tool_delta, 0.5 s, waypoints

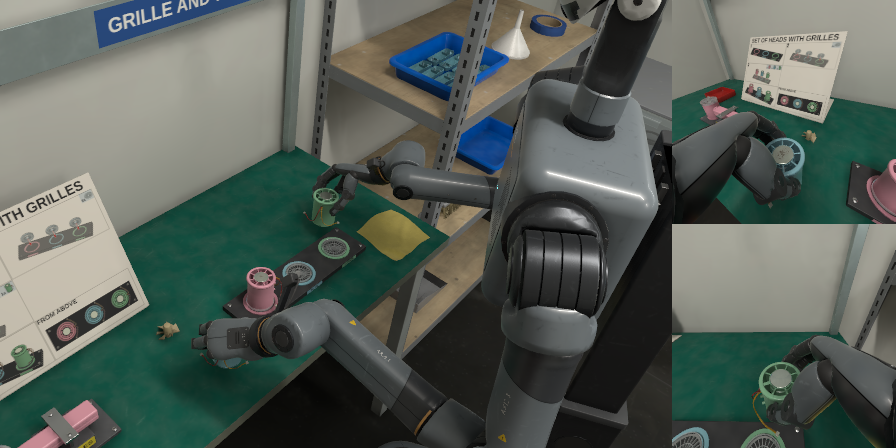R 73 939 1171, -50 80 -33, -55 0 84, 47, tips 16 15 124, 26 78 125, 6 78 124, -14 43 56. L -102 926 741, -8 85 53, 99 0 14, 47, tips 16 -17 124, 26 -79 125, 6 -81 124, -14 -43 56. Camera 1042, 7 65 76, 99 -10 0

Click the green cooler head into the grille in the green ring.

R492478500501500498485t505537490i498479496m500483495r500500500 L500500500500500500485t505464489i498520496m500517496r500500500
